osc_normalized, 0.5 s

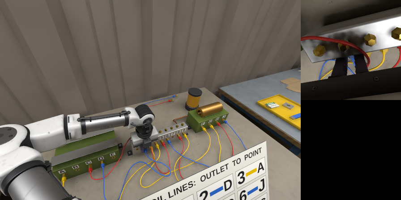R 604 -145 52, 2 0 -100, 0 -100 0, 15. Base. Camera 251 -32 628, 74 -30 -61, -37 -93 0

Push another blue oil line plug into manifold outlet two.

[0.013, 0.000, 0.002, 0.000, -0.004, 0.002, 0.46, -0.002, 0.000, 0.000]
